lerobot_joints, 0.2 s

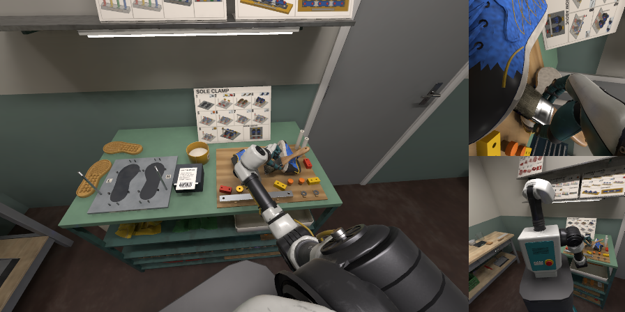R joints 12 16 90 -38 -82 10, 427 -484 88, -35 -64 -69, 88 -48 0, 45, tips 16 16 124, 24 76 125, 7 76 126, -10 43 56, -22 41 51. Torso joints 415. Base. Head -30 45. Camera 65 -45 670, 61 -35 -71, -50 -87 0
{"j1.pos": 12.0, "j2.pos": 15.9, "j3.pos": 90.3, "j4.pos": -38.1, "j5.pos": -82.4, "j6.pos": 10.3, "grip.pos": 47, "thumb_x.pos": 15.7, "thumb_y.pos": 16.0, "thumb_z.pos": 124.3, "index_x.pos": 24.2, "index_y.pos": 75.9, "index_z.pos": 125.2, "middle_x.pos": 7.1, "middle_y.pos": 76.0, "middle_z.pos": 125.6, "ring_x.pos": -10.1, "ring_y.pos": 43.1, "ring_z.pos": 55.8, "little_x.pos": -22.0, "little_y.pos": 41.5, "little_z.pos": 50.8, "t1.pos": 414.7, "forward.pos": 0.0, "left.pos": 0.0, "turn_left.pos": 0.0, "pan.pos": -30.0, "tilt.pos": 44.9}

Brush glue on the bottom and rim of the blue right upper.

{"j1.pos": 12.0, "j2.pos": 16.1, "j3.pos": 90.2, "j4.pos": -37.9, "j5.pos": -82.4, "j6.pos": 10.3, "grip.pos": 31, "thumb_x.pos": 18.0, "thumb_y.pos": 47.0, "thumb_z.pos": 116.3, "index_x.pos": 22.7, "index_y.pos": 60.8, "index_z.pos": 122.2, "middle_x.pos": 6.0, "middle_y.pos": 60.5, "middle_z.pos": 120.8, "ring_x.pos": -10.2, "ring_y.pos": 43.3, "ring_z.pos": 55.7, "little_x.pos": -21.7, "little_y.pos": 41.5, "little_z.pos": 50.7, "t1.pos": 414.7, "forward.pos": -0.1, "left.pos": -0.1, "turn_left.pos": 0.0, "pan.pos": -29.9, "tilt.pos": 44.9}
